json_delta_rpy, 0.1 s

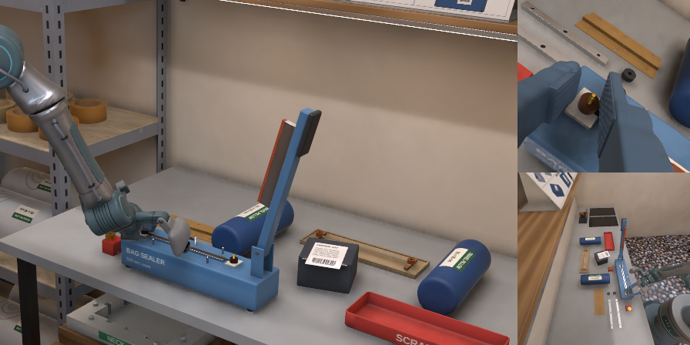R 447 -312 95, 88 5 -47, 12 -99 11, 22. Base. Camera -1103 -1044 854, 90 27 -34, 31 -95 4

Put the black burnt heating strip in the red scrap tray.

{"arm": {"grip": 0.00}}
